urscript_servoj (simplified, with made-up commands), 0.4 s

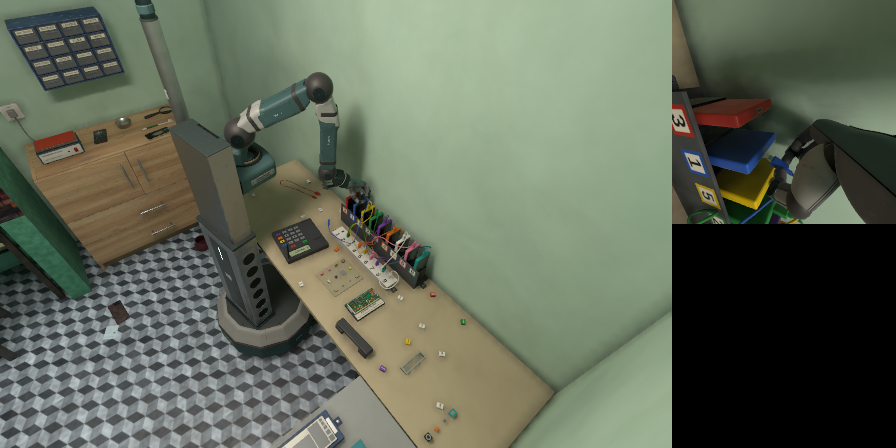R joints 45 54 128 -55 -56, 397 -361 180, -3 -67 -74, 100 -5 0, 0, tips 20 36 106, 19 58 107, 6 45 63. Torso joints 806. Base. Camera -541 -1028 1249, 51 46 -73, 68 -73 1
servoj([0.7796, 0.9385, 2.2305, -0.9673, -0.9820])
rq_move(255)
set_thumb([0.020, 0.036, 0.106])
set_index([0.019, 0.058, 0.107])
set_middle([0.006, 0.045, 0.063])
set_torso([0.806])
set_base([0.000, 0.000, 0.0000])

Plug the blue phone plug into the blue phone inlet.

servoj([0.7774, 0.9558, 2.2195, -0.9581, -0.9628])
set_thumb([0.021, 0.046, 0.101])
set_index([0.021, 0.048, 0.100])
set_middle([0.006, 0.045, 0.062])
set_base([0.000, 0.000, -0.0003])
